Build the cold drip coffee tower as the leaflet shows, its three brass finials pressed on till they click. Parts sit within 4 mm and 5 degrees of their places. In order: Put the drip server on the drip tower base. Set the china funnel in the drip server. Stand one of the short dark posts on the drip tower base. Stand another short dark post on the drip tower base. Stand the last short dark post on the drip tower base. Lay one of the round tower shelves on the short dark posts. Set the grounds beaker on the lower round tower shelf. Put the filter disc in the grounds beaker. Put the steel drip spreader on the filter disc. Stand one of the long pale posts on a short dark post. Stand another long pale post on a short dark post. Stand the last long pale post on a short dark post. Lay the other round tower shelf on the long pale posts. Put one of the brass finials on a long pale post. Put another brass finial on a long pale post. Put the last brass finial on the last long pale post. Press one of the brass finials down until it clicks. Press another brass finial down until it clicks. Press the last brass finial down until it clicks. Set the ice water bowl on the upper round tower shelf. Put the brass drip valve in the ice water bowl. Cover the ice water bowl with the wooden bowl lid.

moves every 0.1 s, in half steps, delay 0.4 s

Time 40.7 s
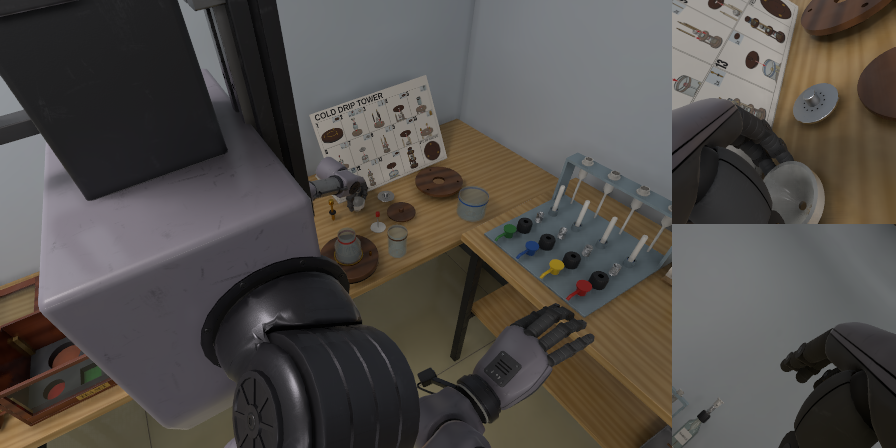C544 R565649326580549533535416541096t515488623i526605624m505606625r484606622l460602603e461644240 L496725508500600500447500415052t515487624i523420626m505420625r489460566l473462560e449641423

Lt501486498i499509500m500509499r500500497l500500498
Lr500500497l500500498
Lr500500497l500500498
Lr500499497l500500498
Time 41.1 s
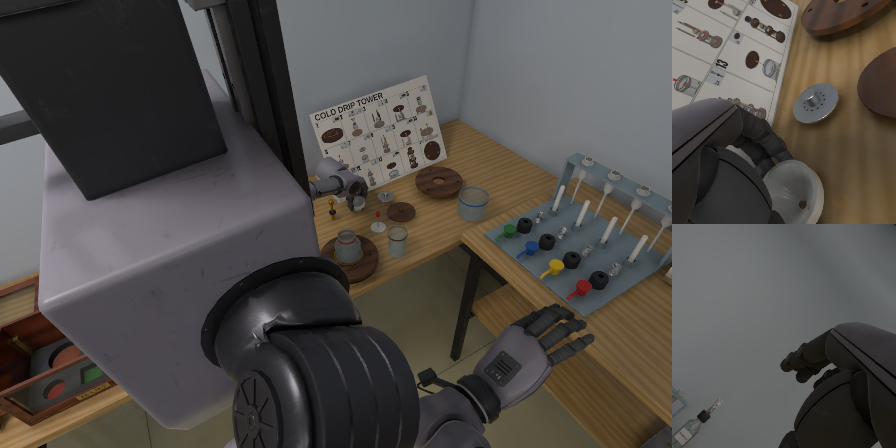C544 R565649325580549533535416541096t515488623i526605624m505606625r484606622l460602603e461644240 L496725508500600500447500415051t515485624i524419625m505419625r489460564l473462558e449641423

hold
Lt501485498r500499497l500499498
hold
L501498502
